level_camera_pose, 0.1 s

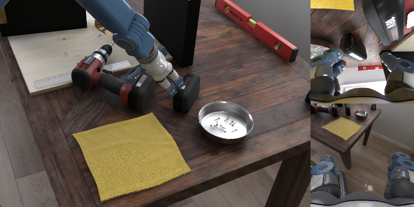R -162 599 300, 58 49 66, 78 -10 -62, 115, tips 0 -72 116, 15 70 117, -15 70 117. L 53 673 886, 40 85 35, -59 -5 80, 75, tips 0 49 116, 15 -48 118, -15 -48 117. Camera 1546, 3 66 75, 100 -4 0
R460650325558549566578490438115t500500500i500500500m500500500 L513668472540585535441495580075t500500500i500500500m500500500

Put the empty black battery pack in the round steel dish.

L517668470537583543429496570074i500501500
